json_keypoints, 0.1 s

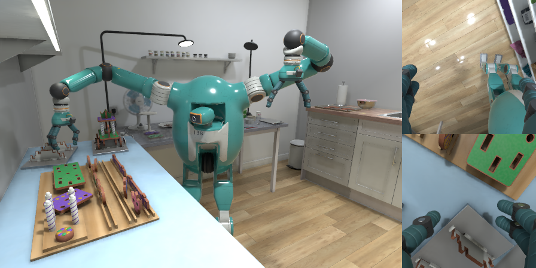R 257 -637 107, 3 -2 -100, 91 -41 3, 73, tips 0 -46 146, 12 44 147, -12 43 146. L 316 314 299, 0 0 -100, 0 -100 0, 126, tips 0 75 145, 12 -74 147, -12 -74 147. Base. Camera 1250 3 414, -97 -3 -25, -3 100 0
{"right": {"points": [253.0, -635.4, 227.1, 214.4, -618.5, 105.6, 298.8, -656.3, 108.8], "thumb": [0.0, -46.2, 145.7], "index": [11.5, 44.1, 146.9], "middle": [-11.5, 42.8, 146.3]}, "left": {"points": [316.1, 313.8, 419.1, 316.4, 240.6, 299.2, 316.2, 386.7, 299.0], "thumb": [0.0, 75.1, 145.4], "index": [11.5, -74.0, 146.6], "middle": [-11.5, -74.0, 146.5]}, "base": [0.0, 0.0, 0.000]}

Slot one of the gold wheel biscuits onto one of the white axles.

{"right": {"points": [264.1, -605.0, 229.1, 221.6, -598.3, 108.0, 310.5, -622.2, 110.4], "thumb": [0.0, -45.3, 145.7], "index": [11.5, 44.4, 145.9], "middle": [-11.5, 43.8, 146.3]}, "left": {"points": [316.4, 313.6, 419.0, 316.7, 240.3, 299.1, 316.5, 386.4, 298.9]}}
